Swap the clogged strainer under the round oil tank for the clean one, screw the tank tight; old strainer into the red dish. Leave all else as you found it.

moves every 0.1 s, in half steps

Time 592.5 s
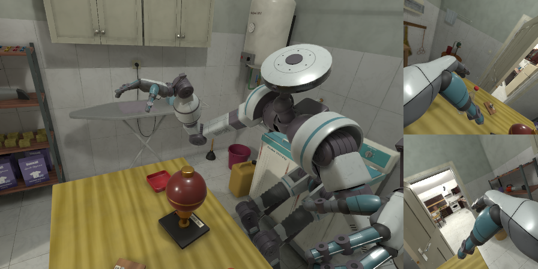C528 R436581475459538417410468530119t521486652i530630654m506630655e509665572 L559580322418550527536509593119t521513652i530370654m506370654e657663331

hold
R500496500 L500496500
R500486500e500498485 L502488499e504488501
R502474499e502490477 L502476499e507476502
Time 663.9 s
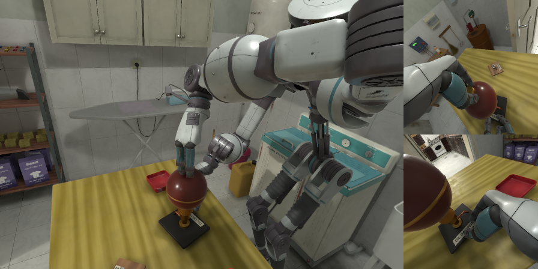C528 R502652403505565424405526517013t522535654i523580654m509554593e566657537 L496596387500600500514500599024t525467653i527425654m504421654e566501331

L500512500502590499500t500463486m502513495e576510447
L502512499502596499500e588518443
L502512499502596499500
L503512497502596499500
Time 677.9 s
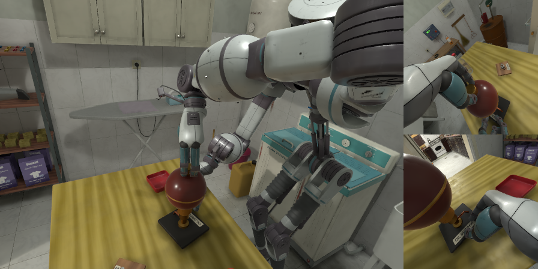C528 R501652403504565424405526517013t522535654i523581655m509554593e566657537 L497596387500600500486500599027t521467653i531419655m506420654e562502334

hold
L495496497
Ri490528501
hold
R501540498i489529500 L495498497
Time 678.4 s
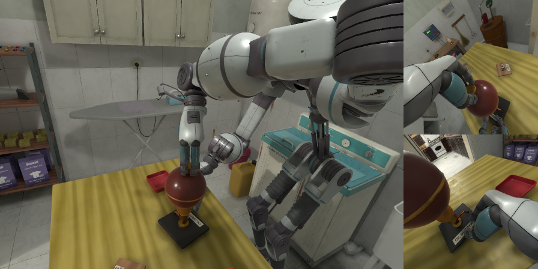C528 R501652403504565424405526517013t522535654i523580655m509554593e566657537 L497595387500600500486500599027t521467653i531419655m506420654e562501334

R501526498i489530500 L495484497
R499510496508500491500 L497470497
R492488494512494497500 L505458490
R485472492513488502500e445484483 L520458482499500498500e534484482
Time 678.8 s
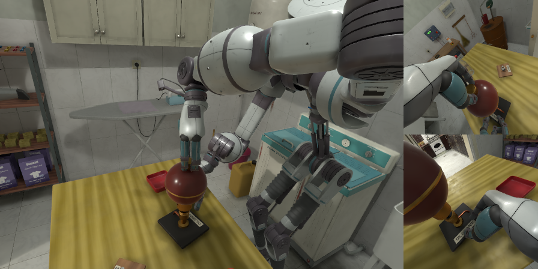C528 R502650403506568427405526516020t522535654i521595657m509554593e564657535 L497589386500600500486500599027t522467653i531419655m506420654e565498334

R481462491517482508500i492514498e427476486 L544474464e554496464
R482456489518478511500i500485499e423470485 L569494451e571506450
R484456488519476515500i503475499e423466485 L585502440e588510443
R488460487519476515500i503477499 L588502437e596494451
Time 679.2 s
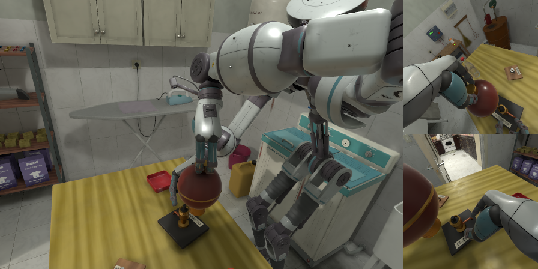C528 R498642401510577437402517505020t522535654i521595656m509554593e549651531 L509586377500600500486500599027t522467653i531419655m506420654e579499325

R488466487518480513500i502487499 L587502440e598476465
R489468482513484511500i501494499 L580502446e595466477
R495478476508488506500 L570502453e586474481
R500488473505494503500 L559502458e575478487
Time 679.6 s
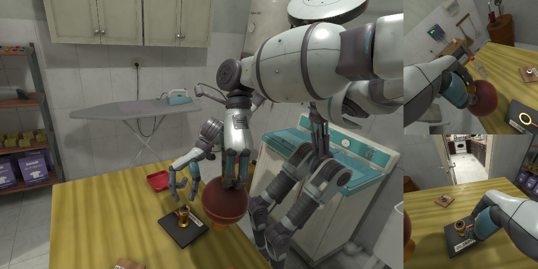C528 R496636398510583445401509495014t522535654i523582655m509554593e538646527 L524587367500600500486500599027t522467653i531419655m506420654e599494319

R501496481502498501500 L548500465e563490486
R500498492 L536498475e546502487
L519500488e524506491
hold
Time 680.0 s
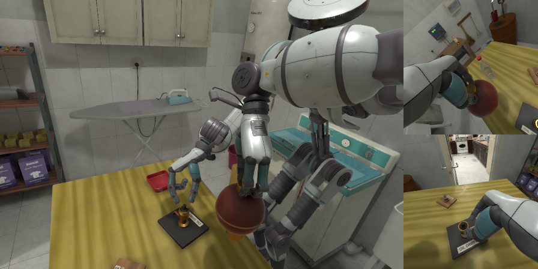C528 R496634395511584447401508493013t522535654i523582655m509554593e537645524 L534587360500600500486500599027t522467653i531419655m506420654e609494316

R501502502500500500500
R500500500
hold
hold
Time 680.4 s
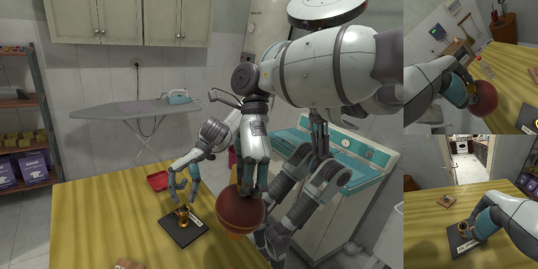C528 R496634395511584447401508493013t522535654i523582655m509554593e537645524 L533587360501600500486500599027t522467653i531419655m506420654e608494316

L502498501
R500504500 L505496503
L505496503
hold
